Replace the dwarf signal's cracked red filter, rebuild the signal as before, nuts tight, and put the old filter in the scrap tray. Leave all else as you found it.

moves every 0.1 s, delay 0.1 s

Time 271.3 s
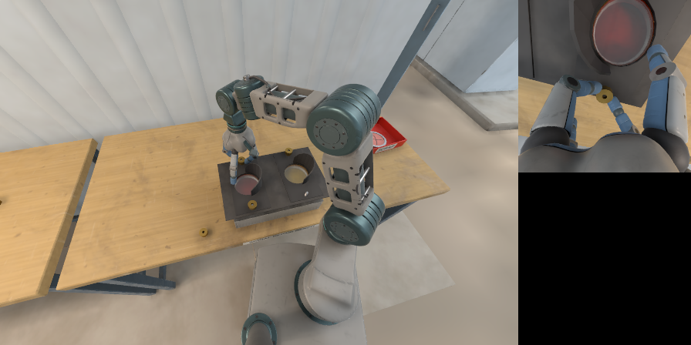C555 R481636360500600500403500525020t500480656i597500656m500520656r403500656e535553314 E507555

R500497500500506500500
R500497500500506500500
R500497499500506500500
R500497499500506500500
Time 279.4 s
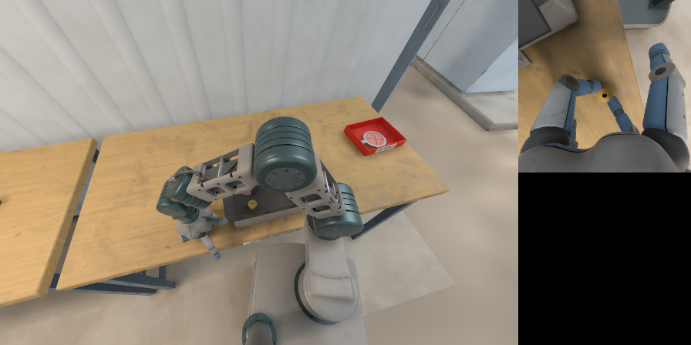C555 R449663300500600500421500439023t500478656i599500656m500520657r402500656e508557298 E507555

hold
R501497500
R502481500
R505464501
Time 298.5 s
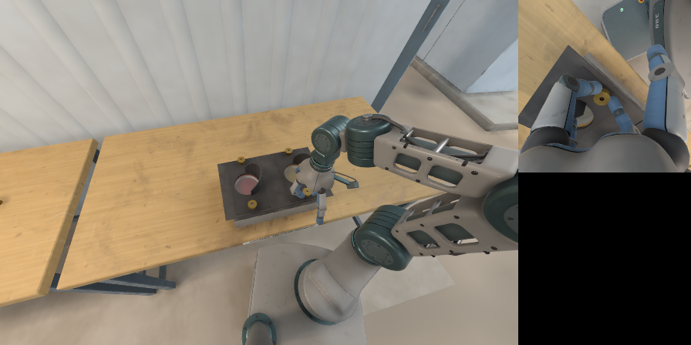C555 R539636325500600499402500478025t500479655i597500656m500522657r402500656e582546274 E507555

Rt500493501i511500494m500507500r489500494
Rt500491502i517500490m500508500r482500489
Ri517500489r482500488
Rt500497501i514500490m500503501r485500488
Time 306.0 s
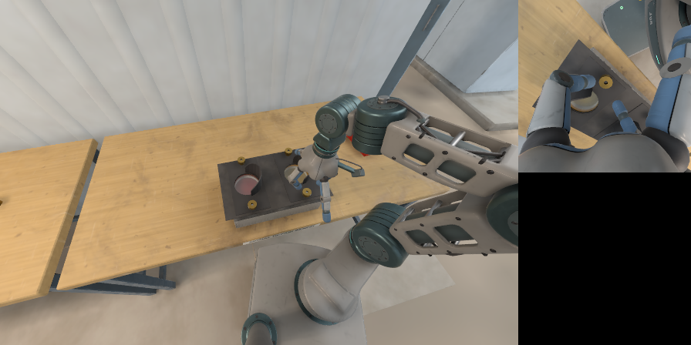C555 R538621329500600500402500481050t500465658i624500638m500534657r376500639e582546273 E507555

R490479539500505500500
R488490547500507500500
R487497551500507500500
R487502553501507500500
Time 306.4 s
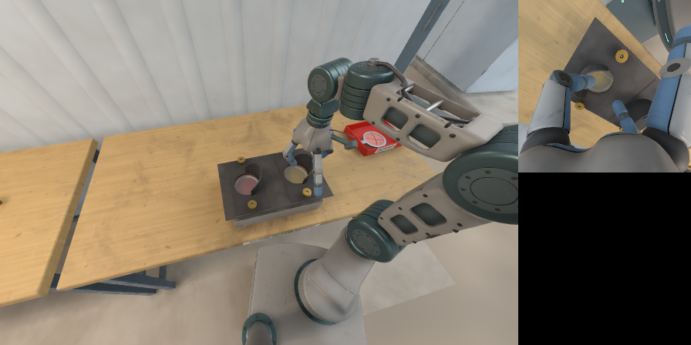C555 R533615347500600499401500489050t500465658i624500638m500534657r376500638e571545286 E507555

R488505552501507500500
R489513546501507500500
R490524539501506500500
R493532528501504500500
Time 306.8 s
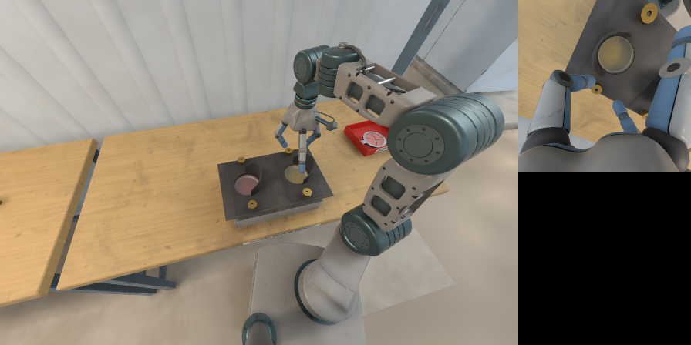C555 R528620366500600499400500499050t500465658i624500638m500534657r376500638e561547303 E507555

R495536519501503500500
R498534509e496507513
R498530503e499506507
R487519492
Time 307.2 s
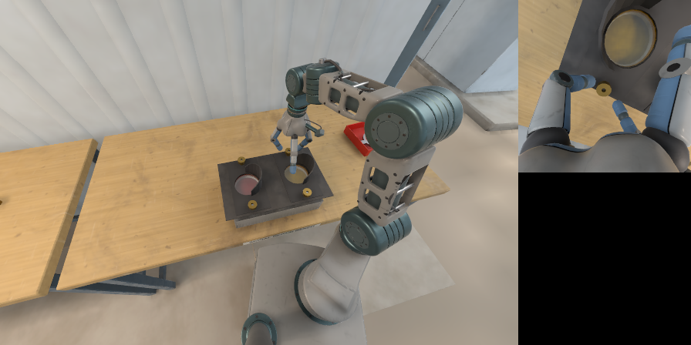C555 R527634371500600499400500501050t500465658i624500638m500534657r376500638e559550310 E508555

R472507482
R466501484
R469499494
R480500509t500503499
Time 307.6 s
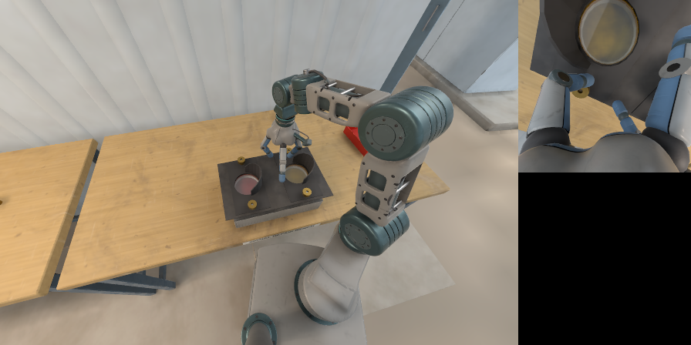C555 R515636366500600500400500501051t500465658i624500638m500534657r376500638e554549309 E507555

R493501519
R508500525
R520500526
R529501519t500495502
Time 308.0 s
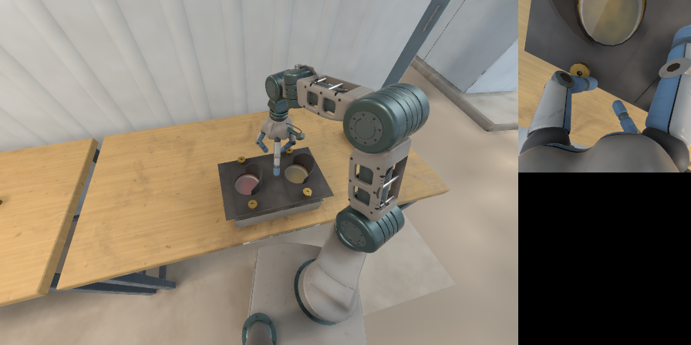C555 R516635375500600500400500501043t500472655i624500638m500534657r376500638e552552315 E507555

R532501506t500492503
R522501490t500491503
R508500480t500496501
R492500475t500500499
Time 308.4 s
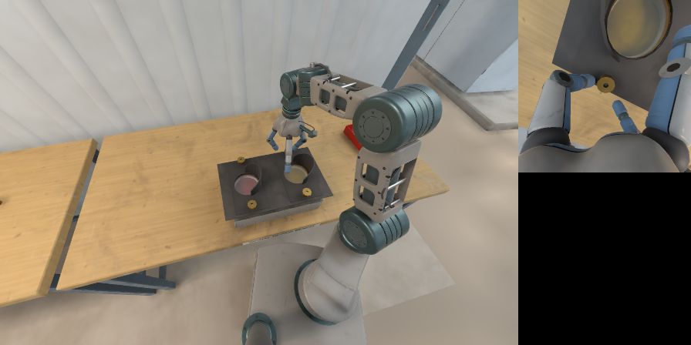C555 R524636374500600500400500501052t500464658i624500638m500534657r376500638e555551314 E507555

R481499475t500502499
R474499483
R472500494t500505499
R480500509t500505499
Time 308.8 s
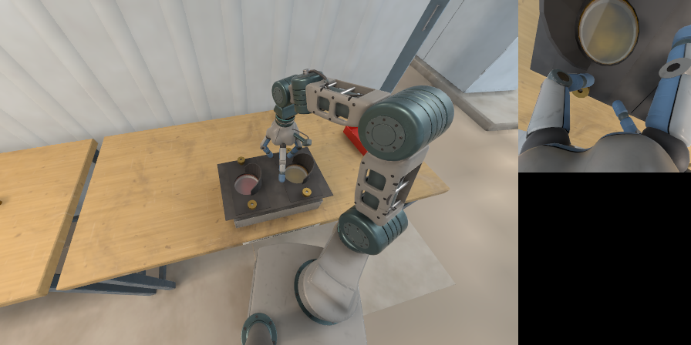C555 R515636366500600500400500501051t500465658i624500638m500534657r376500638e554549309 E507555

R492500520t500501500
R508500525
R520501526
R529501519t500494502
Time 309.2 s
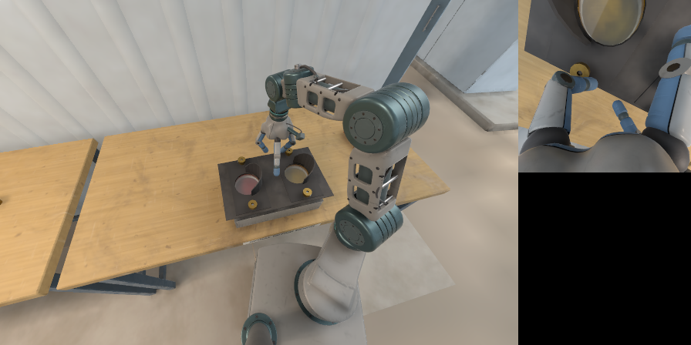C555 R515635374500600500400500501044t500471656i624500638m500534657r376500638e552551314 E507555

R531502507t500491502
R522501491t500491502
R510499480501499500500
R506500483500487500500t500501500
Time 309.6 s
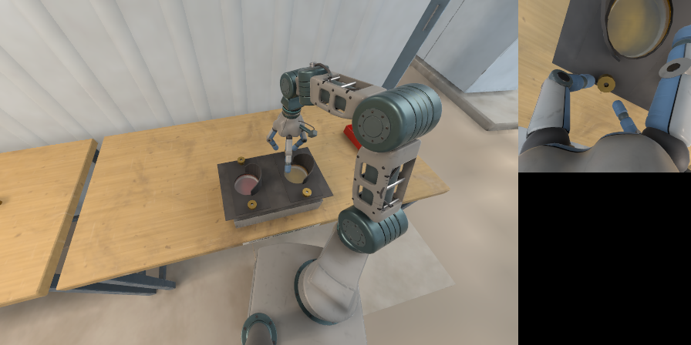C555 R524636373500600500400500501053t500463658i624500638m500534657r376500638e556550312 E507555

R509500493500472500500t500504500m500498501
R508500500500475500500t500513500m500489501
R504500500t500513500m500489500
Rt500513500m500487500
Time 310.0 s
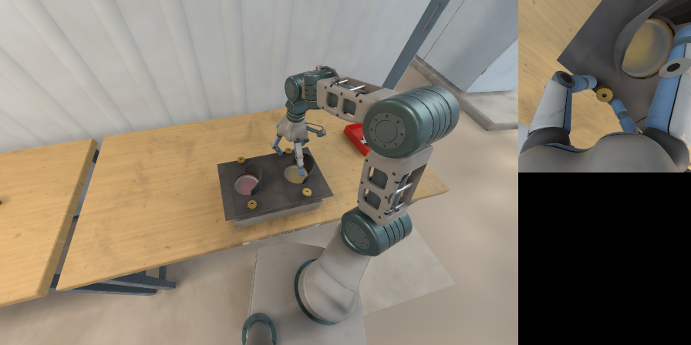C555 R527636371500600500404500472035t500473658i624500638m500527658r376500638e559549310 E507555

Rt500508497i499500501m500488495
Rt500519490i495500505m500471484r503500503
Rt500528481i493500506m500458469r506500506
Rt500532477i493500506m500454462r507500506
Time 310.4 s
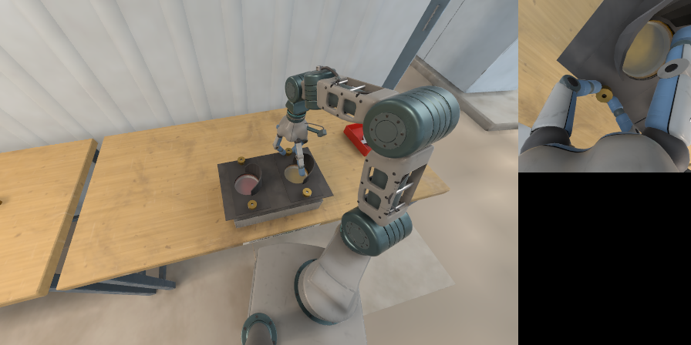C555 R527636371500600500404500473022t500480656i622500640m500520656r377500640e559549310 E507555

Rt500532477i493500505m500453460r508500506
Rt500532477i493500505m500453459r507500506
Ri493500505r507500505
Ri493500505r507500505
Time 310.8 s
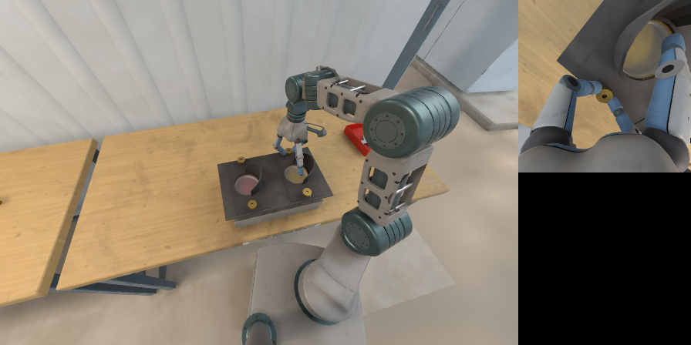C555 R527636371500600500404500473020t500481656i612500647m500520656r387500648e559550310 E507555

Ri493500505
Rt500532478i493500504r505500503
R499498500500505499500
R499498500500511499500r503500502
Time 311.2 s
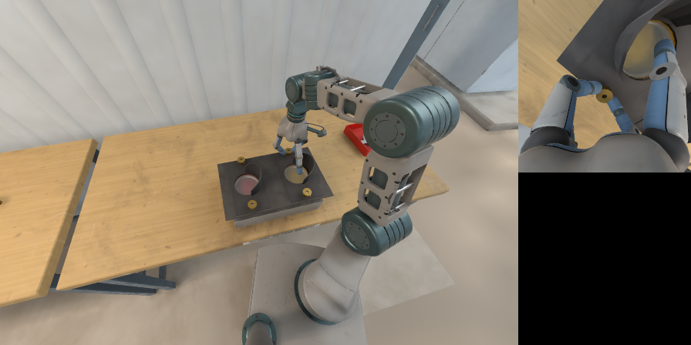C555 R527636371500600500403500475020t500481656i604500653m500520656r394500652e558550310 E507555

R499498500500516500500i496500502r504500502
R500498500500517500500i495500503
R500500499500496500500
Ri496500502m500453458r503500501
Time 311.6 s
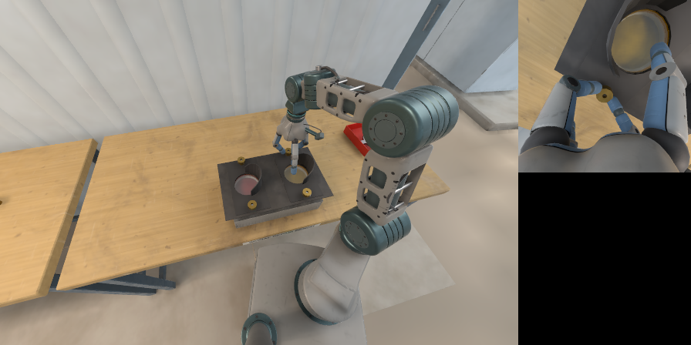C555 R527636371500600500401500486021t500480656i600500655m500520656r397500654e558549310 E507555

Ri499500500r503500501
Rr504500502
Ri499500500r504500502
Rt500523486m500463474r502500501
Rt500507496i499500500m500488494r499500499
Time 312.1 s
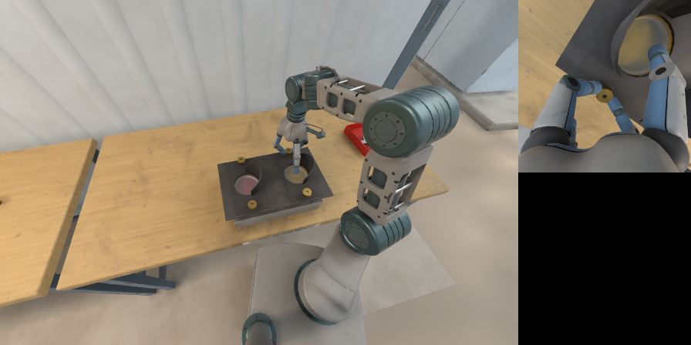C555 R527636371500600500402500482021t500480656i597500656m500520656r402500656e558549310 E507555

Rt500499500i501500500m500501500r498500499
Rt500497500i501500500m500504500
Rt500496500i502500499m500506500r497500499
R500500500t500488500i513500492m500513500r487500493
Rt500487501i515500491r484500490
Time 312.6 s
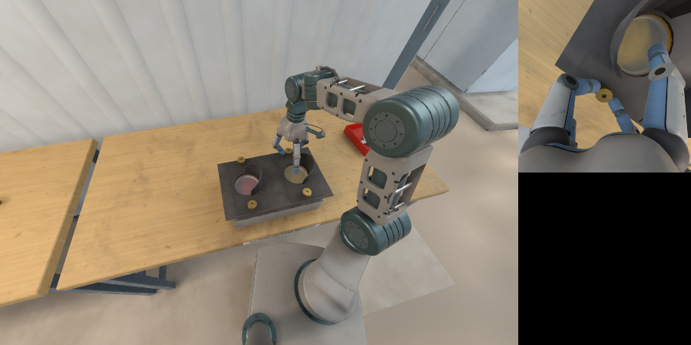C555 R527636371500600500402500482028t500476656i598500656m500523656r400500654e558549310 E507555

Rt500492501i515500491m500508501r482500488
Ri512500492r487500490
Ri511500492r491500493
Ri509500493
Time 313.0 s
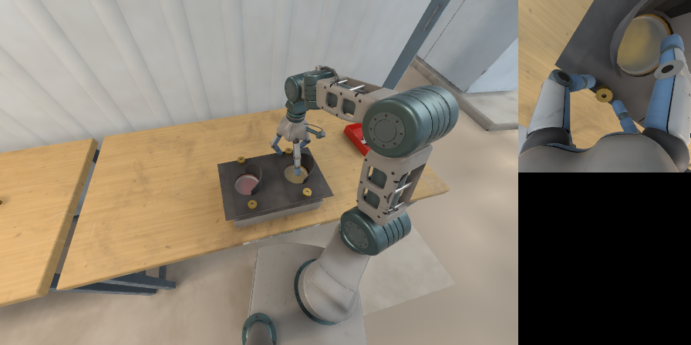C555 R527636371500600500402500482050t500465657i616500645m500534657r380500642e558549310 E507555

Rr497500497
R501496500i503500497
R502481500
R505466500t500492500m500508500
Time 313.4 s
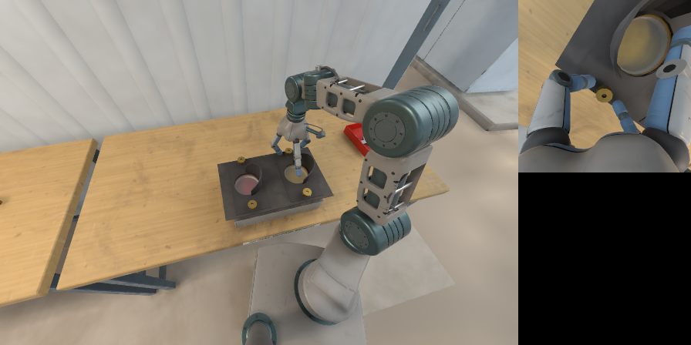C555 R528635371500600500402500482050t500466657i623500639m500535657r376500639e559549309 E507555

R515460501t500480500m500519500
R527461502t500471500m500529500
R536462503
R540465503t500488500
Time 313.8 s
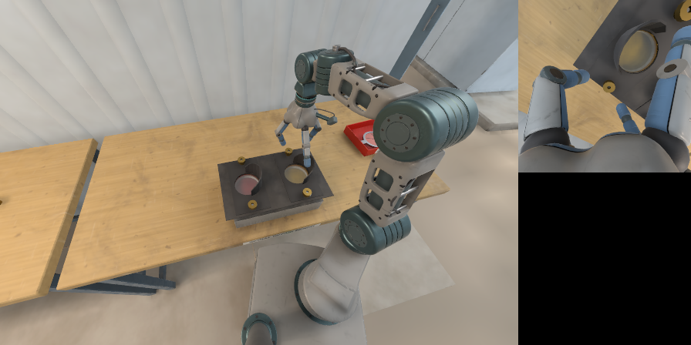C555 R536618372500600500402500482093t500443658i624500639m500555658r376500638e563547305 E507555

R543473503500500499500
R547482503
R551491503
R553497503
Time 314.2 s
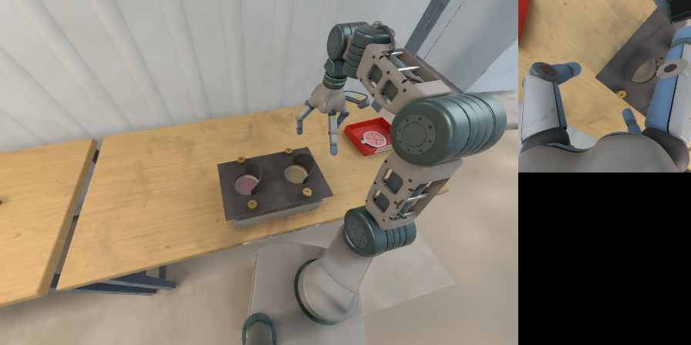C555 R552608373500600500402500482110t500436657i624500639m500564658r376500638e567547303 E507555

R554501504
R549501504
R530501502
hold
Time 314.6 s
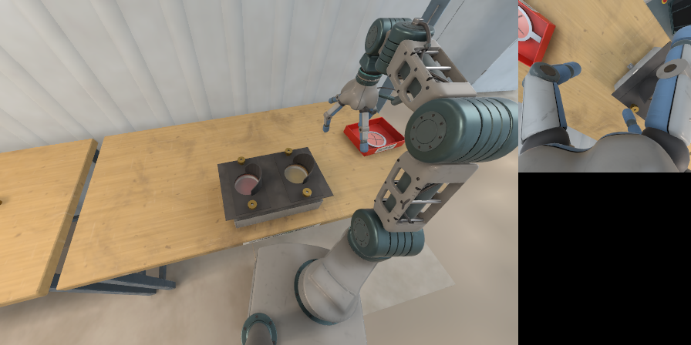C555 R576607375500600500402500482110t500436657i624500639m500564658r376500638e574548303 E507555

hold
hold
R500501500
hold
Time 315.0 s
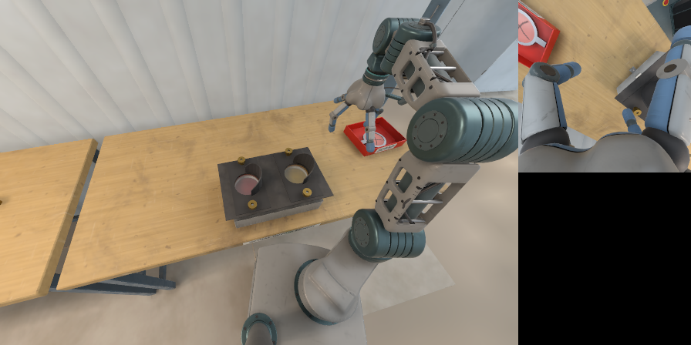C555 R577607375500600500402500482110t500436657i624500639m500564658r376500638e574548303 E507555

hold
hold
hold
hold
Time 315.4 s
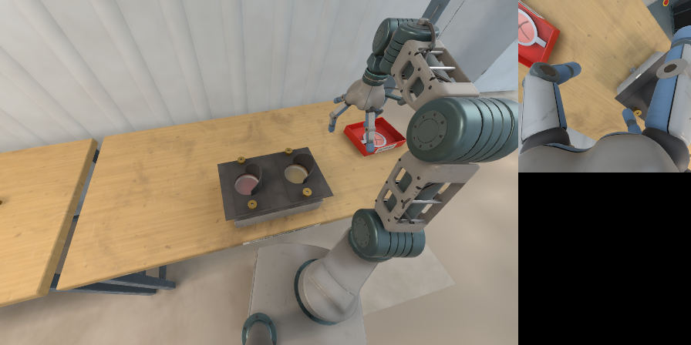C555 R577607375500600500402500482110t500436657i624500639m500564658r376500638e574548303 E507555

hold
hold
hold
hold
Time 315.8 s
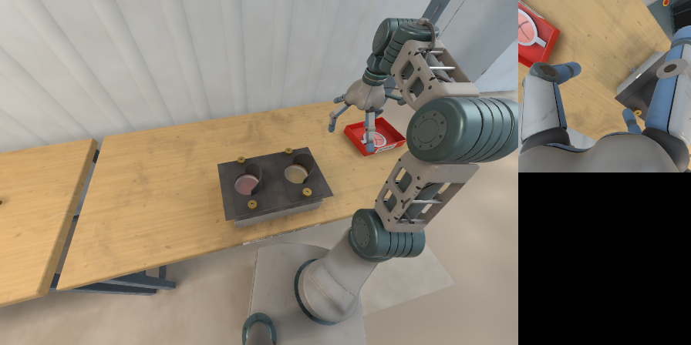C555 R577607375501600500402500482110t500436657i624500639m500564658r376500638e574548303 E507555

hold
hold
hold
hold
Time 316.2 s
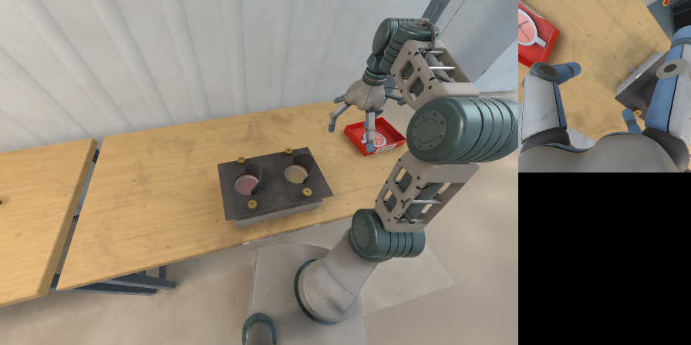C555 R577607375501600500402500482110t500436657i624500639m500564658r376500638e574548303 E507555

done
